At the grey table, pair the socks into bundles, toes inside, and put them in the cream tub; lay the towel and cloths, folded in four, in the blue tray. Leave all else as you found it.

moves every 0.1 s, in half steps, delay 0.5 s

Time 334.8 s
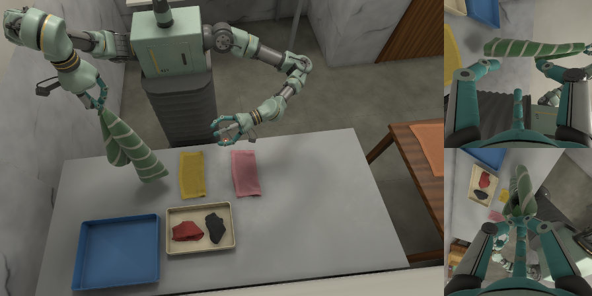C562 R398645364500600500491500600000t500493647i506499645m499509645e349614409 L479720382407515466504413452070t500543647i537479647m463479647e569715463

hold
hold
hold
hold
hold
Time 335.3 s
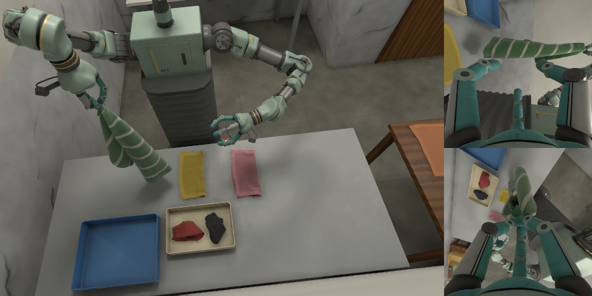C562 R397645364500600500491500600000t500493647i506499645m499509645e349614409 L479720382407515466504413452070t500543647i537479647m463479647e569715463

hold
hold
hold
hold
hold
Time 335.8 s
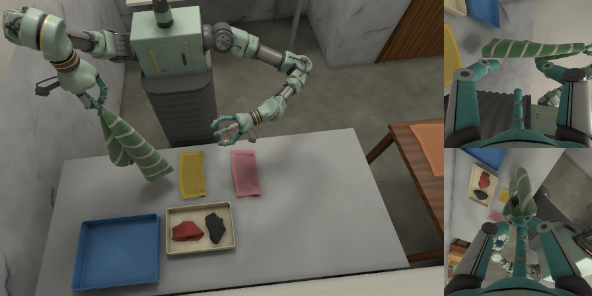C562 R397645364500600500491500600000t500493647i506499645m499509645e349614409 L479720382407515466504413452070t500543647i537479647m463479647e569715463

hold
hold
hold
hold
hold
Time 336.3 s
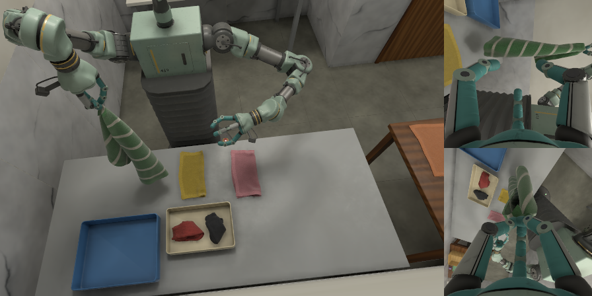C562 R397645364500600500491500600000t500493647i506499645m499509645e349614409 L479720382407515466504413452070t500543647i537479647m463479647e569715463

hold
hold
hold
hold
hold
